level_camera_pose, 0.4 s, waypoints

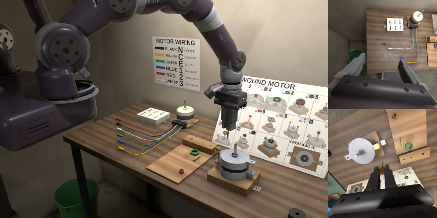R 200 405 831, -1 100 0, -65 0 76, 17. L -375 278 1150, 39 87 31, 64 -1 -77, 94. Base. Camera 571, -2 37 93, 100 5 0
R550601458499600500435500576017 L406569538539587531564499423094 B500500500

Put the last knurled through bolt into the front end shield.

R564601427499600499413500549000
